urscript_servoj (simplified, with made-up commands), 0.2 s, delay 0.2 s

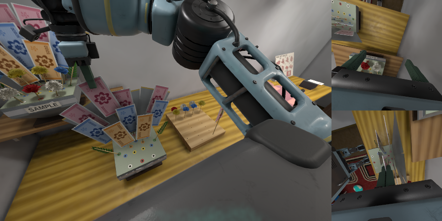R joints 126 -2 -96 54 -61 99 -32, 481 36 480, 0 5 -100, 100 0 0, 0. L joints 138 35 -107 53 -68 115 -162, 500 359 571, 0 1 -100, 1 100 1, 110. Torso joints 517. Base. Head -26 41. Camera 88 -36 650, 68 -33 -66, -43 -90 0
right: servoj([2.2012, -0.0353, -1.6777, 0.9410, -1.0631, 1.7253, -0.5667])
right: rq_move(254)
left: servoj([2.4012, 0.6027, -1.8664, 0.9213, -1.1850, 2.0102, -2.8318])
left: rq_move(0)
set_torso([0.517])
set_base([0.000, 0.000, 0.0000])
set_head([-0.4490, 0.7202])

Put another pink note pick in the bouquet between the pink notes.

right: servoj([2.1740, -0.1035, -1.6851, 0.8870, -1.0770, 1.7022, -0.5576])
right: rq_move(255)
left: servoj([2.4013, 0.6034, -1.8662, 0.9222, -1.1845, 2.0101, -2.8315])
set_base([0.000, 0.000, -0.0004])
set_head([-0.4480, 0.7200])
